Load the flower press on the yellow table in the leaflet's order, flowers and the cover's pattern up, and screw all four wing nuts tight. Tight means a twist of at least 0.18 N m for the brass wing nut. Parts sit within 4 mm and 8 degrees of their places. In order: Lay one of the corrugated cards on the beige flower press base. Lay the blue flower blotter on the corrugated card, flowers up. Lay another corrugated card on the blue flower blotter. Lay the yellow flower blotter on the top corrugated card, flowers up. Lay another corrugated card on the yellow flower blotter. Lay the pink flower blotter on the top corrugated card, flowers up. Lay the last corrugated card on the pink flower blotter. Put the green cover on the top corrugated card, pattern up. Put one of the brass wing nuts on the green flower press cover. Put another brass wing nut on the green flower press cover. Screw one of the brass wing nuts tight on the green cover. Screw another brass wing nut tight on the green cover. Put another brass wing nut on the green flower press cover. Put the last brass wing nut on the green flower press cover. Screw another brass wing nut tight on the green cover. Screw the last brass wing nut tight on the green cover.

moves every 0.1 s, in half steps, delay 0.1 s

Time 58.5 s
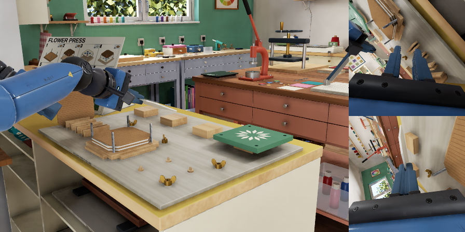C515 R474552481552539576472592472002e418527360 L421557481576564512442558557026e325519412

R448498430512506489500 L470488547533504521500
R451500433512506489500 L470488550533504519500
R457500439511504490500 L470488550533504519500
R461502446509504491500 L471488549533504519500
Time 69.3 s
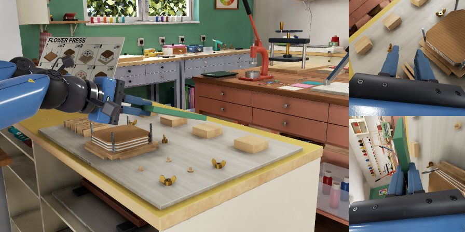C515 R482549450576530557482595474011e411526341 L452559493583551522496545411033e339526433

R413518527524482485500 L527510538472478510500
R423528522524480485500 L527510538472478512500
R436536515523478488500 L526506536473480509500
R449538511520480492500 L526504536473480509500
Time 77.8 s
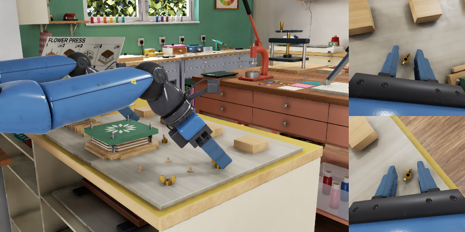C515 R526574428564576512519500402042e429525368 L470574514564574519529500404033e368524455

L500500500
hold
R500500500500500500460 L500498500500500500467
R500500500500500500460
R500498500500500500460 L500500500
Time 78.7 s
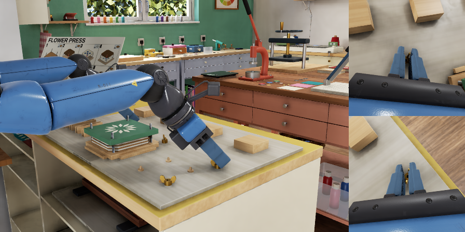C515 R526575428564576512519500402013e429525368 L470575514564575519529500404013e369524455

hold
R500498500 L500496500
R500488500 L500486500
R496476502 L497474495
R480468517500494500500 L488466472500508500500
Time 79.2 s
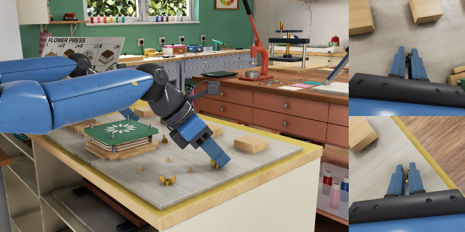C515 R526573428564576512519500402013e429525368 L470573514564575519529500404013e368524455

R461466534500488500500 L479462446500516500500
R446466548500484500500 L468464422500520500500
R437468557500482500500 L461468408500522500500
R429472564500480500500 L460472401500522500500
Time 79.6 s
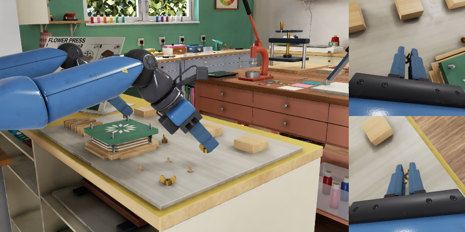C515 R519567435563576517526500404013e427526367 L465566504565575513520500402013e362526450

R429474566500478500500 L460472401500518500500
R430476566501478502500 L460472401498516501500
R434478564501478502500 L461474403498514501500
R437480560500480500500 L464480413499514498500
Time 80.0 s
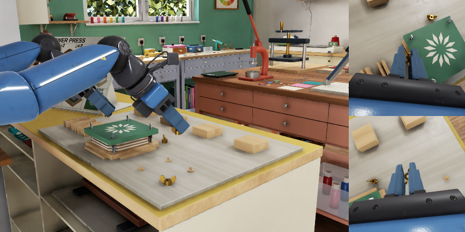C515 R503561450559576527541500409013e424526368 L456559482566575504506501400013e349527440

R440482554500482500500 L471488427499514498500
R450486546501486502500 L485502458
R461494538501488502500 L495512487498504501500
R478504523500492500500
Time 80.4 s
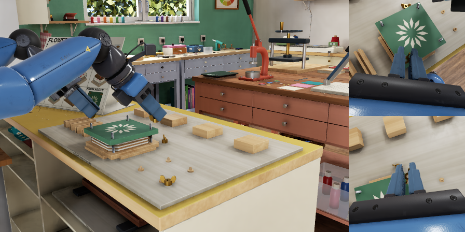C515 R490557461555576534553500415013e423526371 L450557467567574499498500400013e339526436

R493510508
R498508501
L499500498
hold
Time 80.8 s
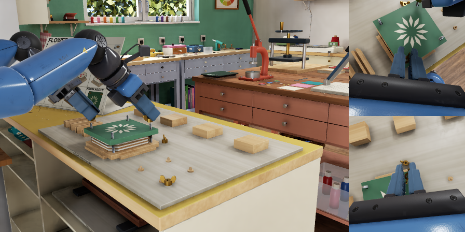C515 R487558465554576536556500417013e423525371 L450558467566575498497500400013e339526436

hold
R503500501 L500502500
R504502500 L501504502
R503504501 L500506500
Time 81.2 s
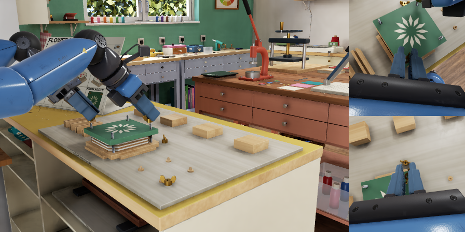C515 R487558465554576536556500417013e423525371 L450558467566575498497500400013e339526436

R502506499 L500506500
R502506499 L500506500
R500506500 L500506500
L500504500
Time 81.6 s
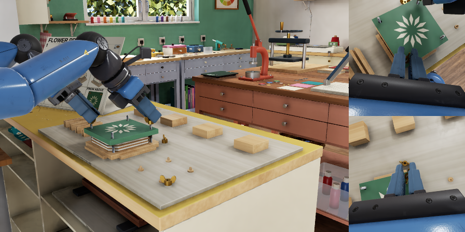C515 R488559465554576536556500417013e423525371 L450560467566575498497500400013e339526436

R500506500 L500504500
R500502500
hold
hold
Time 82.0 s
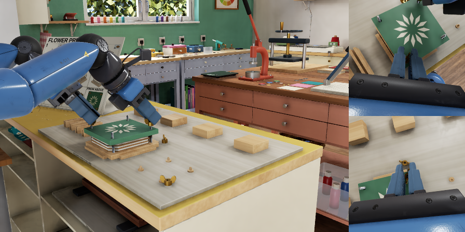C515 R488560465554576536556500417013e423525371 L450561467566575498497500400013e339526436

R500502500 L500502500
R500506500 L500504500
R500506500 L500504500
R500506500500500500528 L500506500500500500528
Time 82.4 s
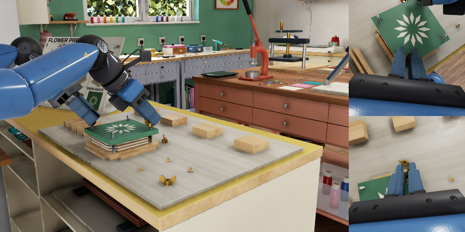C515 R488561465554576536556500417013e423525371 L450561467566575498497500400013e339526436

hold
hold
hold
hold
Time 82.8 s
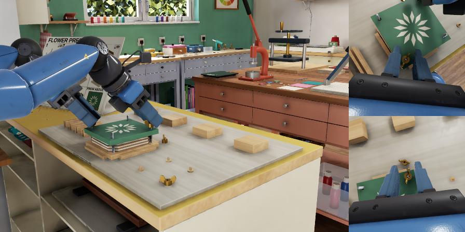C515 R488562465554576536556500417040e423525371 L450562467566575498497500400034e339526436

hold
R499498498501500502500 L499498498501500502500
R499500498497498506500 L499498498502498508500
R497500499490496512500 L498500501499498516500
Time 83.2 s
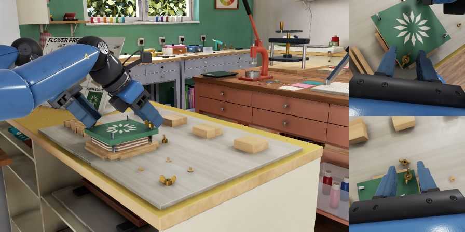C515 R488562465553577536556500417041e423525371 L450562467565576498497500400041e339526436

R497500499483496520500 L498500501500498525500
R496502497478494527500 L497500499500496534500
R496502497477494530500 L496502500500496538500
R495502496477494530500 L494502501498496539500
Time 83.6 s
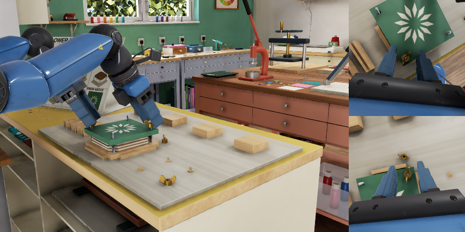C515 R487562464538588527559499420041e427524377 L449562467548588499499500400041e346527439

R494502497476494528500 L494502501498496539500
R494502497476494528500 L495504498500496538500
R494504497477494530500 L493504499500496538500
R494504497479494529500 L493504499499496537500
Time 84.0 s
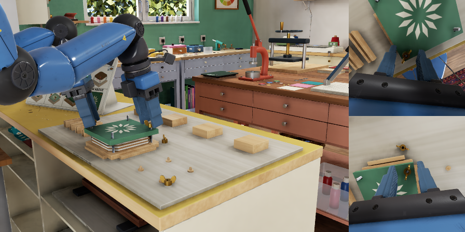C515 R486563464516598512563499423041e435519388 L448563467521598500503500400041e360526444

R495504496482494523500 L496504500500498530500
R496502497488496515500 L497502499499498521500
R497500499493498508500 L497500499501500511500
hold
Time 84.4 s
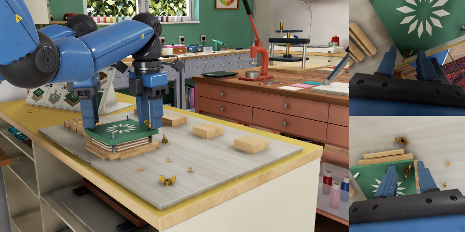C515 R485564463501600500566500425041e441514395 L447564467501600500505500400041e371524446

L497498499500500500500
hold
R500500500500500500470 L500500500500500500470
R502500499
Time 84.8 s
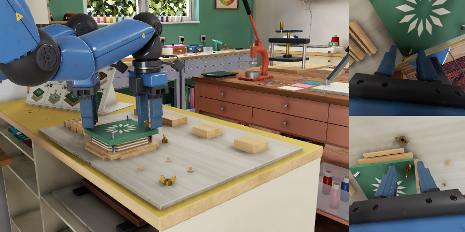C515 R484564463500600500566500425041e442514396 L447563467500600500504500400041e372524446

R504498498 L503500501
L501500502
R500498500502508499500 L500500500500506500500
R499500498502546499500 L500500500500546500500
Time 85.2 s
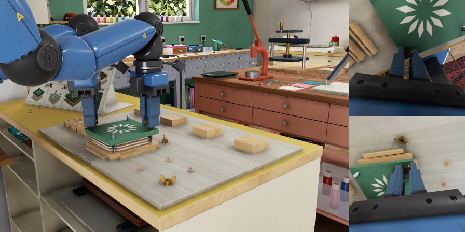C515 R485564463500600500564500423014e442514396 L447564467500600500502500400014e372524447

R499500498500586500500 L500500500500588500500
R499500498500604500500 L500500500500604500500
R500500500500608500497 L498500501500608500497
R500500500501608502500 L498500501500610500500
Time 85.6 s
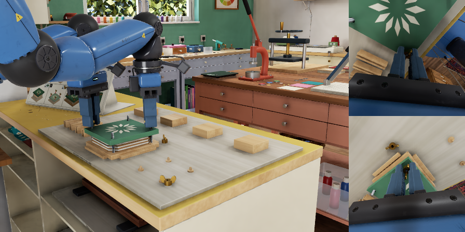C515 R485564463501600500507500400014e442514396 L447564467500600500443500418014e372524447

R500500500501608502500 L500500500500610500500
R500500500500608500500 L500500500500608500500
R499500498500608500500 L500500500500608500500
R499500498500608500500 L500500500500610500500
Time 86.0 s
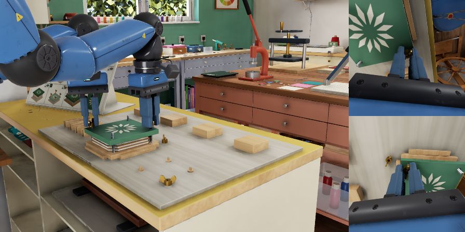C515 R485564463501600500431501427014e442514396 L447564467500600500401500487014e372524447

R500500500500608500500 L499500498502610499500
R500500500500608500500 L499500498502608499500
R500500500501608502500 L499500498500610500500
R500500500501608502500 L500500500500610500500
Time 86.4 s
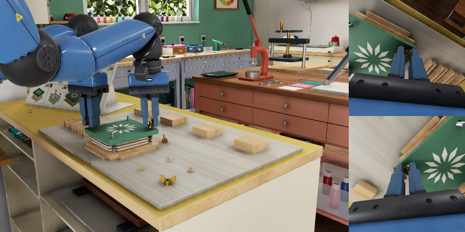C515 R485564463500600500401500511014e442514396 L447564467501600500431500573014e372524447

R499500498500608500500 L500500500501610502500
R499500498500608500500 L500500500501608502500
R498500501500608500500 L500500500500608500500
R498500501500608500500 L500500500500610500500
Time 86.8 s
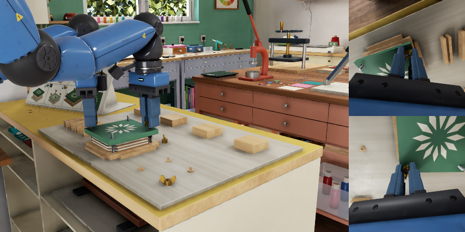C515 R485564463500600500433500575014e442514396 L447564467500600500498500600014e372524447

R498500501501608502500 L500500500500610500500
R498500501503608501500 L500500500500608500500
R498500501502608499500 L500500500500608500500
R498500501500608500500 L500500500500608500500
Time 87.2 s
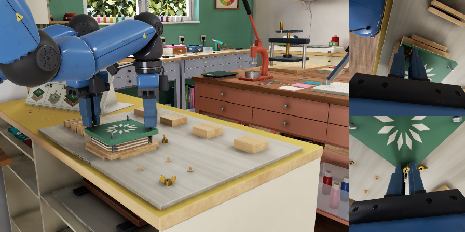C515 R485564462501600500510500600014e442514396 L447564467500600500572500569013e372524447

R498500501501608502500 L500500500500610500500
R498500501501608502500 L500500500500610500500
R498500501500608500500 L500500500500610500500
R499500503502608499500 L500500500500608500500
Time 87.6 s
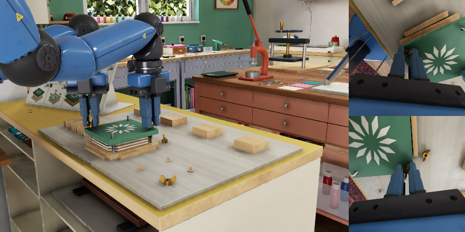C515 R485564462500600500586500552014e442514396 L447564467500600500598500482013e372524447

R499500503502608499500 L500500500500608500500
R499500503500608500500 L500500500500610500500
R499500503501600502500 L500500500500602500500
R499500503502562499500 L500500500500564500500
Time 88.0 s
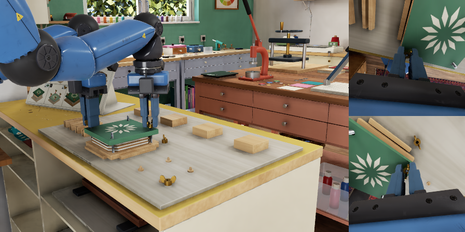C515 R485564462500600500597500474014e442514396 L447564467500600500555500416013e372524447

R500500500502522499500
hold
hold
R500500500500500500526 L500500500500500500526
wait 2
